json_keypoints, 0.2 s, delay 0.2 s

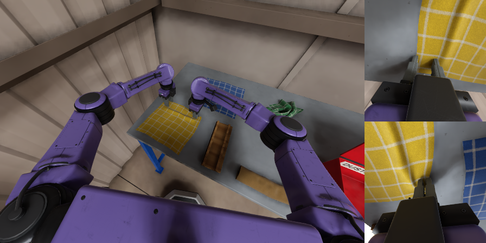R 564 0 14, 0 0 -100, 93 -37 0, 7. L 640 173 14, 1 0 -100, -93 38 -1, 34. Base. Head 9 56. Camera 119 11 601, 55 8 -83, 15 -99 0
{"right": {"points": [564.0, 0.1, 133.6, 551.3, 5.5, 13.6, 576.8, -4.7, 13.6]}, "left": {"points": [638.1, 172.8, 133.6, 614.5, 182.8, 13.3, 664.6, 162.5, 14.0]}, "base": [0.0, 0.0, 0.000], "head": [0.151, 0.978]}

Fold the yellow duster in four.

{"right": {"points": [564.8, -0.5, 130.4, 552.7, 4.4, 10.5, 576.2, -5.0, 10.4]}, "left": {"points": [633.6, 174.2, 130.4, 612.9, 183.2, 10.1, 657.5, 165.5, 10.7]}, "head": [0.151, 0.976]}
